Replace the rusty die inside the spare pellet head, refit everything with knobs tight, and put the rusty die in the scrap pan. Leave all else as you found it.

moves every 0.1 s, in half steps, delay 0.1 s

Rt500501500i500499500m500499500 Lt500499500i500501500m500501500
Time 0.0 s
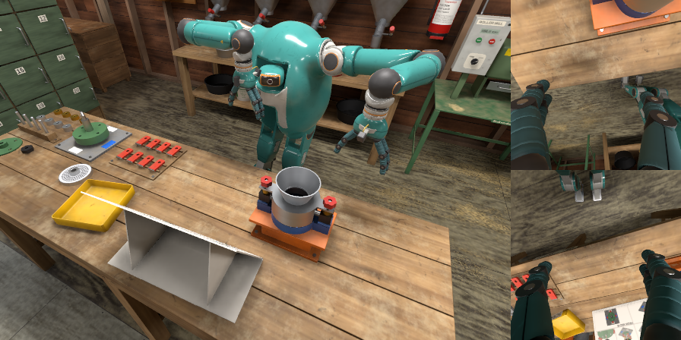C541 R491619479501600499577499436126t500425646i512574647m488574647e438567532 L580625410500600500423500564126t500575645i512426647m488426647e634575461

R497494500500496500500t500509500i500491500m500491500 L492490503500498500500t500491500i500509500m500509500
R492486501500492500500t500512500i500488500m500488500 L479476506500494500500t500488500i500512500m500512500
R487476500500488500500t500511500i500489500m500489500 L465462512500488500500t500489500i500511500m500511500
R484470500500486500500t500508499i500490499m500490499 L453448518500484500500t500491500i500511500m500511500
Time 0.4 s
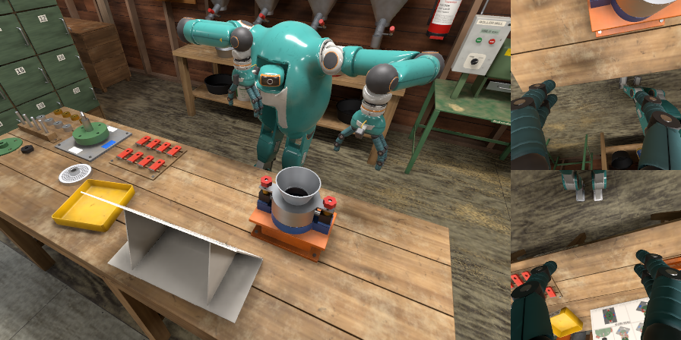C541 R490618479501600499579499438116t500433646i512566647m488566647e437566532 L578623411500600500422500562117t500568646i512434647m488434647e633576460

R482464500500482500500t500507500i500489500m500489500 L442438521500482500500t500493500i500511500m500511500e461510466
R479458500500478500500t500506500i500489500m500489500 L436432522500480500500t500494500i500511500m500511500e451498462
R476454500500476500500t500506500i500488500m500488500 L436430522500480500500t500494500i500511500m500511500e446488464
R474448499500474500500t500507500i500489500m500489500 L439426521500480500500t500494500i500511500m500511500e445478468
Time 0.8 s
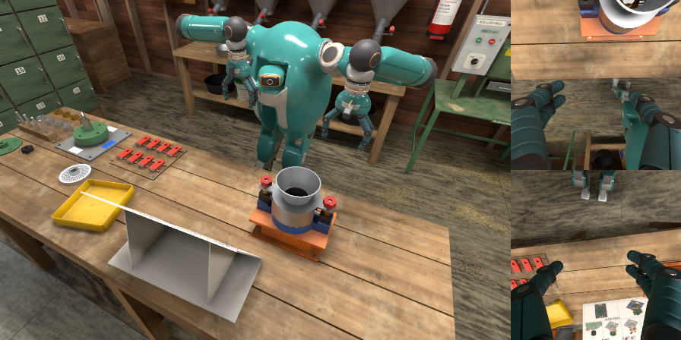C541 R486609479501600499588499452091t500443646i512551647m488551647e436564534 L564608416500600499413500549091t500557646i512448647m488448647e625578453

R473456501503476500500t500508500i500489500m500489500 L439436521503480500500t500493500i500511500m500511500e444466473
R474452499500476500500t500508500i500488500m500488500e500472513 L439436521502480501500t500492500i500511500m500511500e451450484
R473448501500474500500t500508500i500490500m500490500e503458518 L438434523499482502500t500491500i500511500m500511500e453442491
R469452502502472501500t500509500i500495500m500495500e501460520 L427446527499480502500t500491500i500505500m500505500e442450487
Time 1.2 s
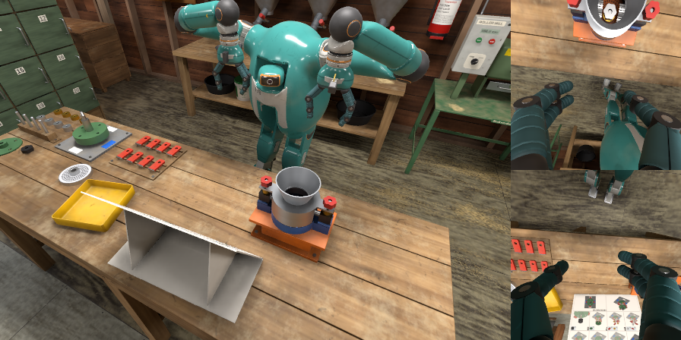C541 R480598479501600499595499470069t500452646i512538647m488538647e436558537 L551593421500600500406500535071t500549646i512461647m488461647e613570447

R463452500500468500500t500509500i500497500m500497500e500460521 L414456532500476500500t500491500i500505500m500505500e431458485
R453458499500466500500t500510500i500498500m500498500e494472522 L407474534500476500500t500491500i500502500m500502500e431460488
R446466501500466500500t500505499i500494499m500494499e493480520 L405488534499478502500t500498499i500504499m500504499e433458495
R442478500500468500500t500502500i500499500m500499500e490482523 L403496535499478502500t500489498i500510498m500510498e432456499
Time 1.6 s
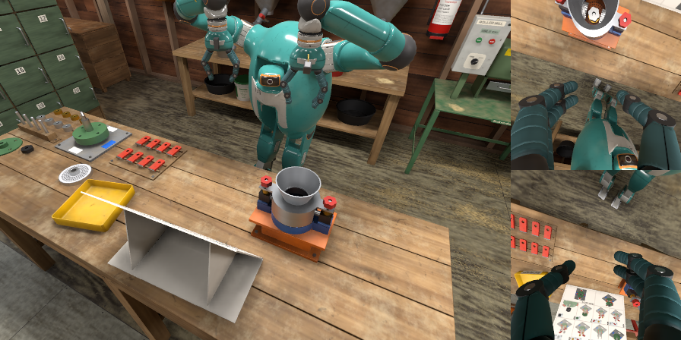C541 R471588479501600500600499494054t500462646i512534647m488534647e436550541 L532585428501600500402501518055t500538646i512466647m488466647e599560444

R439484500500468500500t500506499i500496499m500496499e487490521 L402498537500478503500t500498500i500502500m500502500e428454507
R436496500500470500500t500502500i500502500m500502500e483502517 L402502537502478501500t500488498i500507499m500507499e422466504
R436498500500470500500e486496519 L403500532500478500500t500501501i500495501m500495501e417480505
R442500500500472500500e488496516 L403500532500478500500
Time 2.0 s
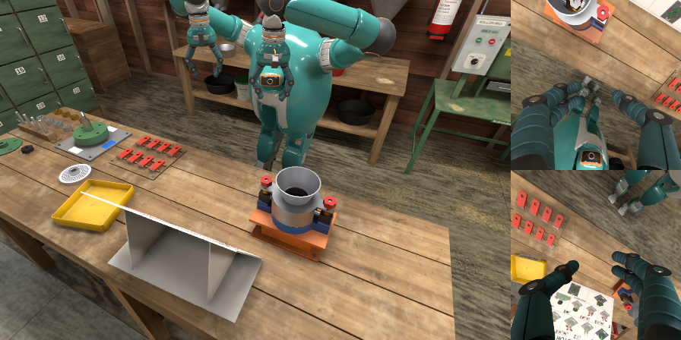C541 R457585479501600500598499518048t500466645i512531646m488531646e433548546 L510585436501600500400501501041t500531645i512472646m488472646e582551445

R446498501499476502500e488502511 L403500535499478502500
R452502501500478503500e489508506 L409502535499478502500t500502500
R457500500500480500500e492506506 L412500532499480502500
R463500500500482500500 L423500528500482503500
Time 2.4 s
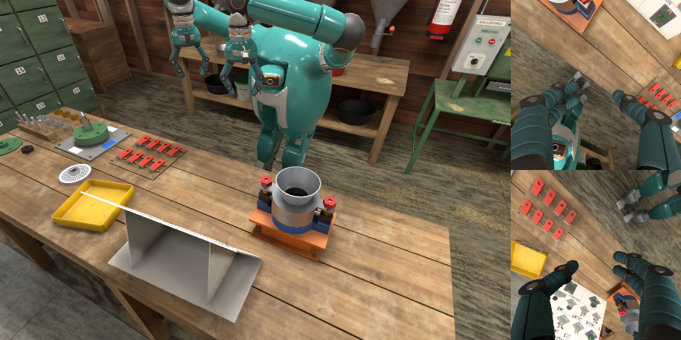C541 R445585479500600500593500536050t500466645i512533646m488533646e430548549 L489585444501600500401501484049t500534646i512467647m488467647e562548448

R467500501500484500500 L434500525502484501500
R473502501500488500500 L449500519500488500500
R479500500500490500500 L460500516499492502500
R487498500 L477500509
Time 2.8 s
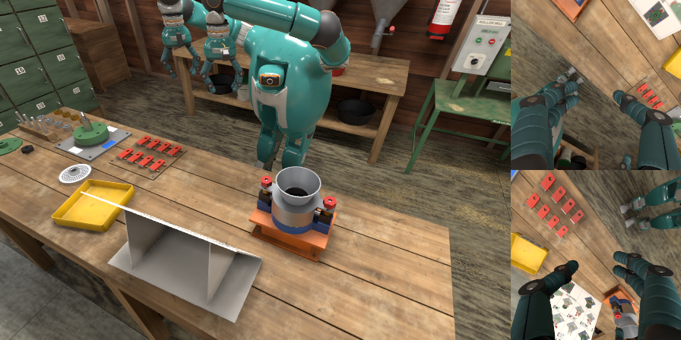C541 R439585480501600500589499545050t500466645i512533646m488533646e429550550 L477585448500600500403501474050t500534645i512467647m488467647e548547453

L493500502500498500500
hold
hold
R500502500 L500502500
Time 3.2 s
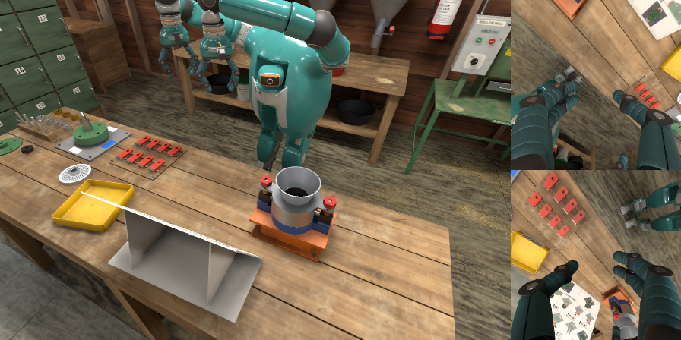C541 R437585479500600500588499547050t500466645i512533646m488533646e428550550 L474585449500600500404500472050t500534645i512467647m488467647e545547454

R497516497503500500500e488526490 L497516497501500498500e498514487
R497536495504500498500e468562475 L495536493504500498500e492538469
R497556492e455592466 L494554492e490562454
R495552496501500498500e457592473 L497552495501500498500e494564455
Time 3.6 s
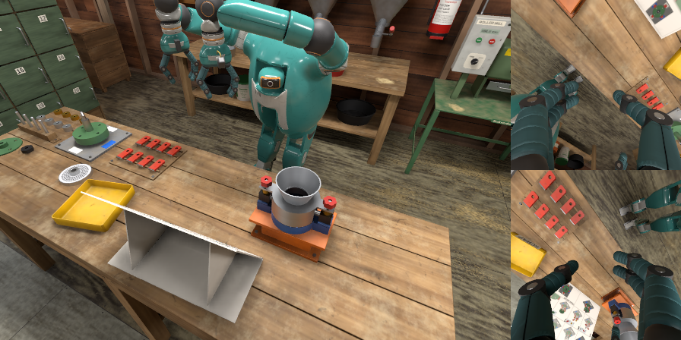C541 R437592479502600503588497547050t500466645i512533646m488533646e425557547 L473592449501600502404502472050t500534645i512467647m488467647e544552451

R499544502e465570483 L502544501e496560462
R502538504499500502500e471550491 L503536505e496558468
R505534504e477542493 L503536505e494558471
R503534503e481540494 L503534503499500502500e493558475
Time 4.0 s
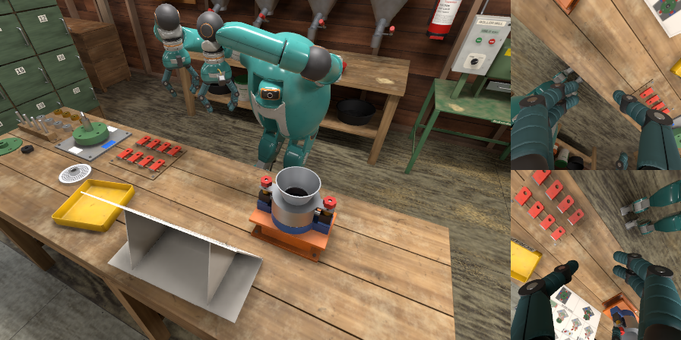C541 R436603479502600502588498547050t500466645i512533646m488533646e417574542 L473603448502600502404502472050t500534645i512467647m488467647e542566442

R502534501499500502500e485538495 L502532501e493556481
R502528501e489532498 L502526501e491546487
R503528503e490532496 L502528504e492548488
R502532504500500500500e490536496 L503534503499500502500e491556487
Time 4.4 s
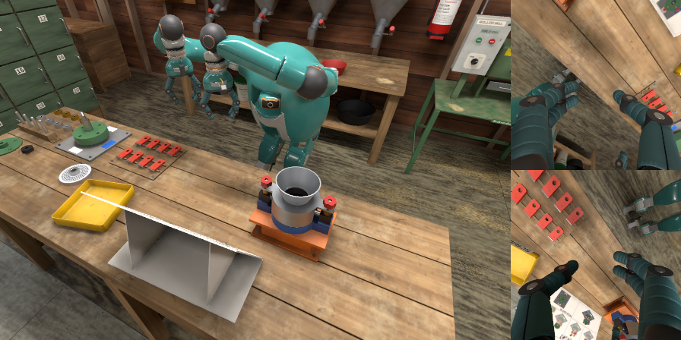C541 R437609479501600501588499547050t500466645i512533646m488533646e413582542 L473609449501600502404501472050t500534645i512467647m488467647e541578437

R502522501499500502500e494532498 L502524501e491550489
R502512501499500502500e497522497 L502512501e488536495
R502500501 L500498503497500500500e492512501
L500498503
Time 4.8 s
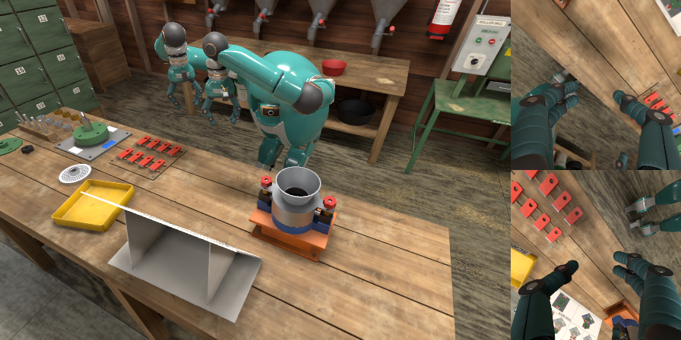C541 R437614479500600500588500547050t500466645i512533646m488533646e412589541 L474614449500600501404500472050t500534645i512467647m488467647e539589435

R500502500
hold
hold
hold
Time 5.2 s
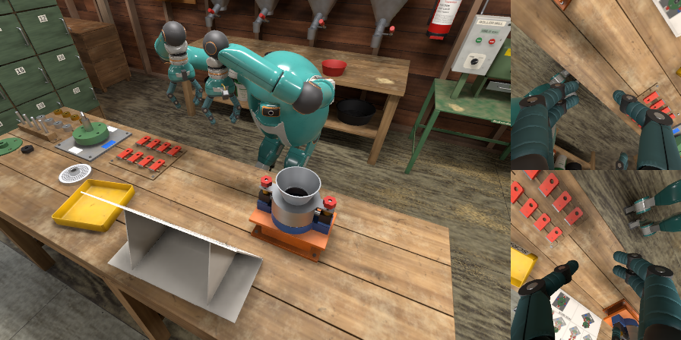C541 R437613479500600501588500547050t500466645i512533646m488533646e412589541 L474613449500600500404500472050t500534645i512467647m488467647e539589435

B501503501
B502507503
B504511505
B506515507
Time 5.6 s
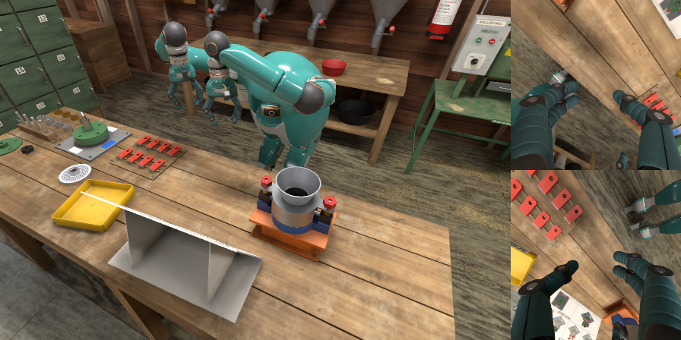C541 R439614477500600500588500548050t500466645i512533646m488533646e413589539 L475614448500600500404500471050t500534645i512467647m488467647e540589434

B507519508
B507522509
B508525511
B510528512
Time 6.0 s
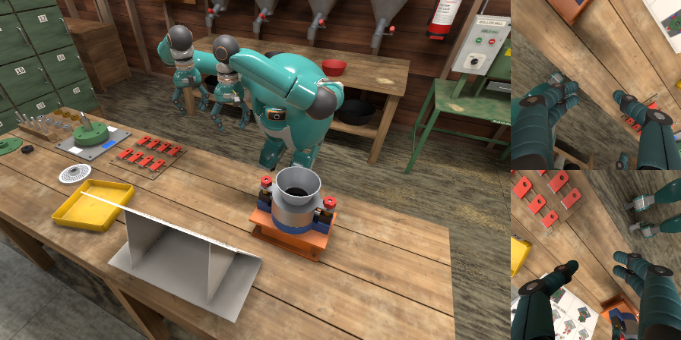C541 R446614467500600501587500550050t500466645i512533646m488533646e418589529 L483614438500600500405500469050t500534645i512467647m488467647e547589427

B511531513
B511533514
B512535515
B512536516
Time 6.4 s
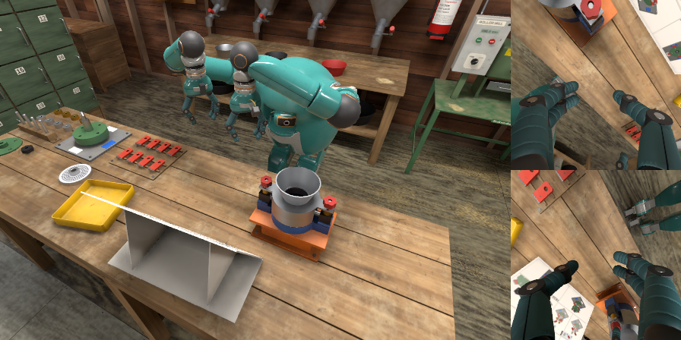C541 R458614450500600501584500554050t500466645i512533646m488533646e427589512 L496614423500600500406500465050t500534645i512467647m488467647e560589415

B512537516
B513537516
B513537516
B512537516
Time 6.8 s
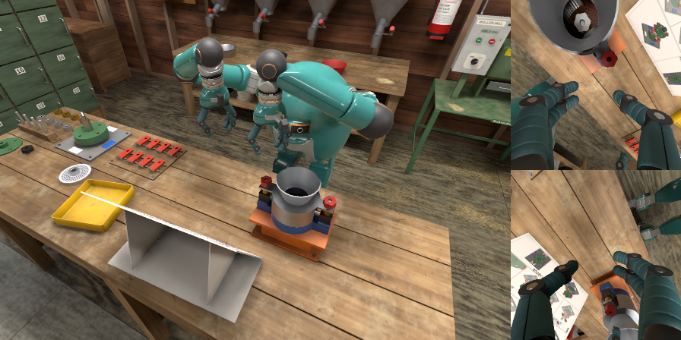C541 R471614434500600501582500557050t500466645i512533646m488533646e439589492 L511614408500600500408500461050t500534645i512467647m488467647e577589402

B512536515
B512535515
B511533514
B511531514
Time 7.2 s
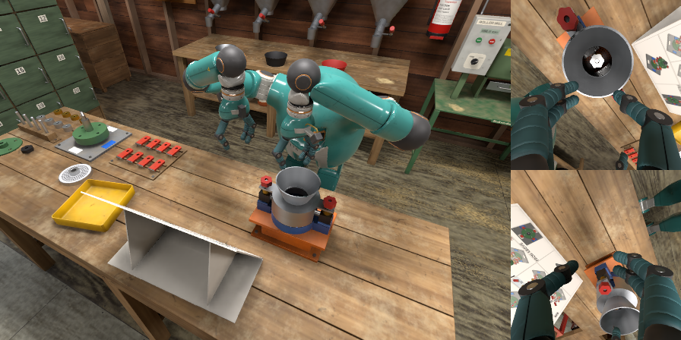C541 R488614414500600501579500562050t500466645i512533646m488533646e451589473 L529614391500600500410500456050t500534645i512467647m488467647e593589390

B510529513
B509526511
B508523509
B507520508
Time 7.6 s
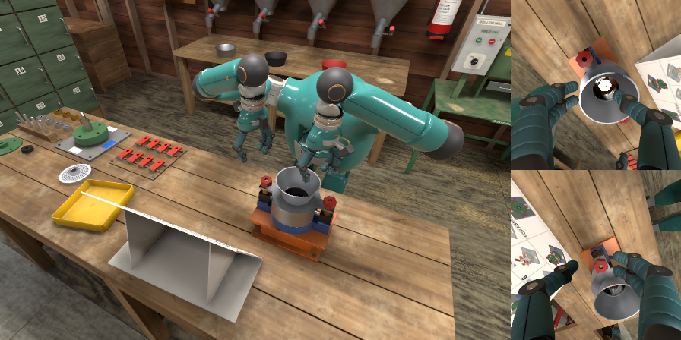C541 R499614403500600501577500564050t500466645i512533646m488533646e462589458 L541614381500600500412500453050t500534645i512467647m488467647e607589380

B505516507
B504512506
B503508504
B502504502
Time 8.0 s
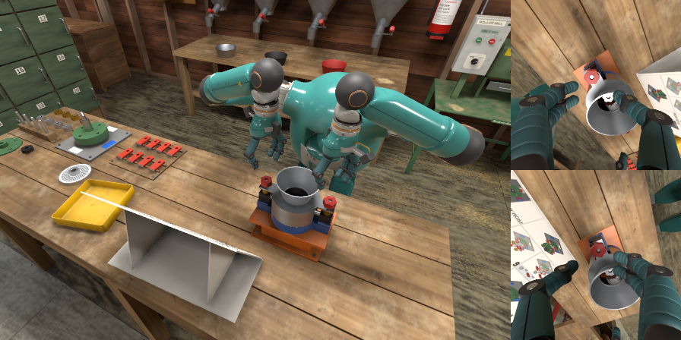C541 R507614395500600501575500566050t500466645i512533646m488533646e468589449 L549614374500600500413500451050t500534645i512467647m488467647e615589375

hold
hold
hold
hold
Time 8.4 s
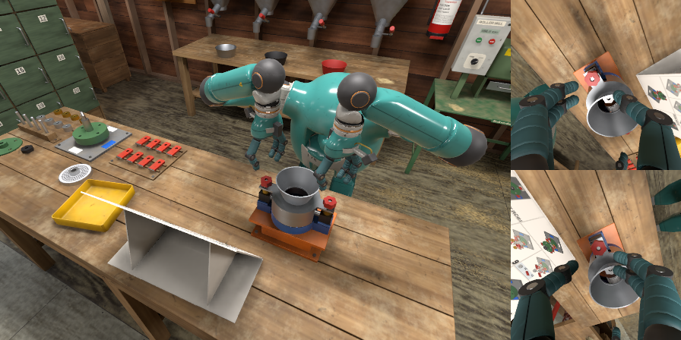C541 R508614394500600501575500566050t500466645i512533646m488533646e469589448 L550614373500600500413500451050t500534645i512467647m488467647e617589374

hold
R502514501e495498506 L502514501e508498499
R503528503e488494514 L503528505e518498500
R505540504e487496515 L505540507e524496500
R503546503e486498517 L505548504e524498500
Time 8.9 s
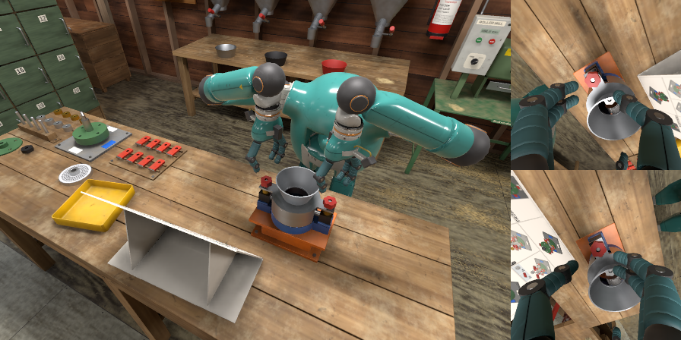C541 R508616394500600501575500566050t500466645i512533646m488533646e468588449 L550616374500600500413500450050t500534645i512467647m488467647e618589374

R502548501e487498515 L503548503e521498500
R502546501498500499500e488498514 L502546501e518498500
R499538502e491504508 L500538500e510504498
R499532502 L500534500e507512495
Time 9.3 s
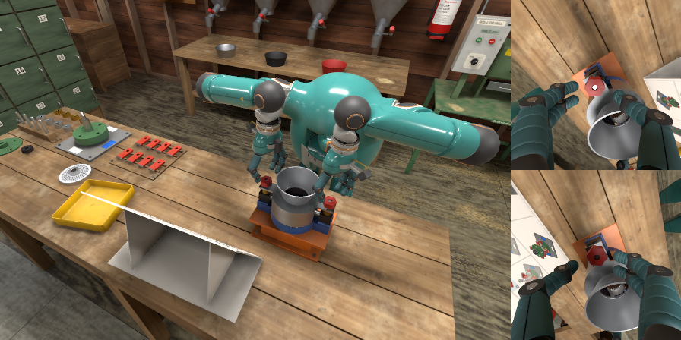C541 R509627395500600500575500566050t500466645i512533646m488533646e466588452 L551627374500600500413500450050t500534645i512467647m488467647e623588374

R498526499 L500526500
R501520498 L500520500
R500510500
L500502500
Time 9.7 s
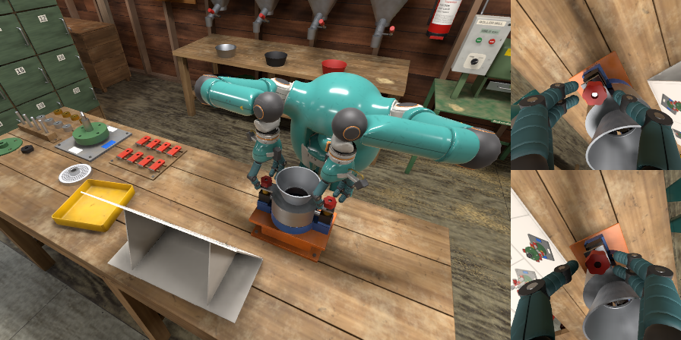C541 R508633395500600500575500566050t500466645i512533646m488533646e464590453 L551633375500600500413500451050t500534645i512467647m488467647e624590373

R500500500 L500500500
hold
Rt500504500i500496500m500496500 Lt500496500i500504500m500504500
Rt500505500i500495500m500495500 Lt500495500i500505500m500505500
Lt500495500i500505500m500505500
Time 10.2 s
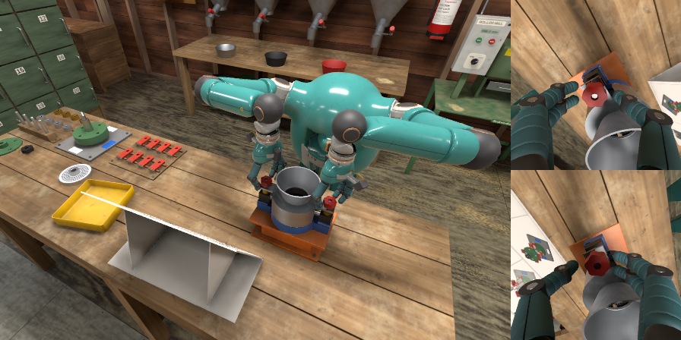C541 R509634395500600500575500566049t500466645i512533646m488533646e464590453 L551634375500600500413500450049t500533645i512468647m488468647e624590373

Rt500505500i500495500m500495500 Lt500495500i500505500m500505500
Rt500505500i500495500m500495500 Lt500495500i500505500m500505500
Rt500505500i500495500m500495500 Lt500495500i500505500m500505500
Rt500505500i500495500m500495500 Lt500495500i500505500m500505500
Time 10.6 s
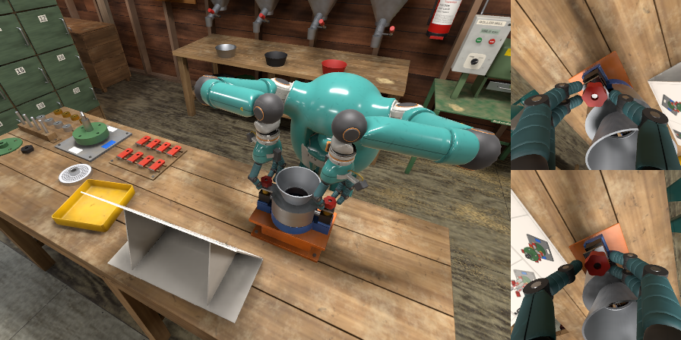C541 R509634395500600500575500566039t500472645i512527646m488527646e464590453 L551634375500600500413500450038t500528646i512473647m488473647e624590373

Rt500505500i500495500m500496500 Lt500495500i500505500m500505500
Rt500505500i500501500m500496500 Lt500495500i500505500m500505500
Rt500500501i500501500m500495500 Lt500495499i500504499m500504499
Rt500505498i500495499m500497499 Lt500483494i500513496m500512496
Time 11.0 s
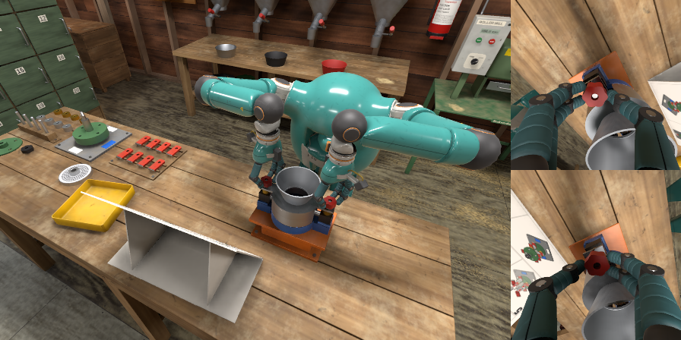C541 R509633395500600500575500566029t500477646i512525647m488522647e464590453 L551634375500600500413500450028t500523646i512478647m488478647e624590373

Rt500515494i500485496m500489496 Lt500473488i500521492m500520492
R500500500500494500500t500518493m500487496 L500500500500496500500t500471485i500523490m500523490
R499500502500464500500t500519492i500485495m500485495 L500500500500464500500t500470485i500524490m500524490
R499500502500430500500t500520492i500484495m500485495 L500498500500430500500t500471486
R499500502500416500500t500521491i500483494m500484494e500506497 L500498500500416500500m500524491
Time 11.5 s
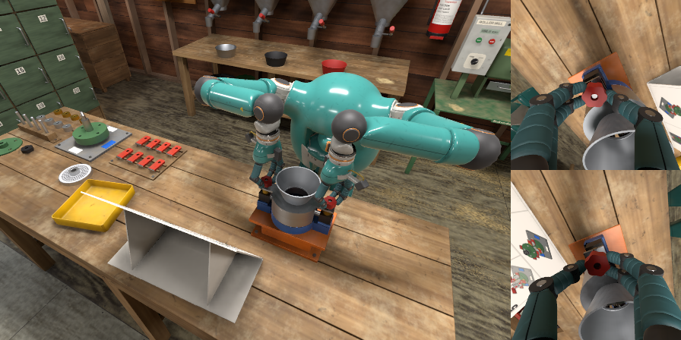C541 R509634395500600500567500575025t500479645i512523646m488520646e464591453 L551634374500600500419500441025t500521645i512479646m488479646e624590373

R499500502500414500500t500523489i500481493m500482493 L500498500500414500500i500523491
R499500502500414500500t500526488i500479492m500480492 L499498502500412500500
R499498502501420498500t500527487i500478492m500478492 L499498502500418500500e505482507
R499498502500450500500m500478491 L499498502500450500500
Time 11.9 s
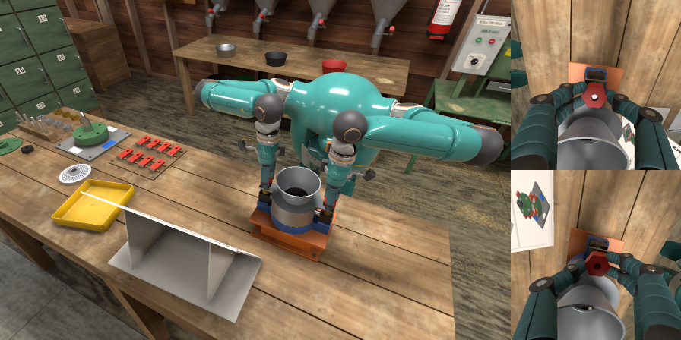C541 R509634395500600500509500600024t500480645i512522646m488521646e464593452 L552634374500600500471500404025t500521645i512479646m488479647e624588374

L497498500500484500500
R497500500500498500500
hold
Rt500521491i500484494m500484494 Lt500478490i500517494m500519493
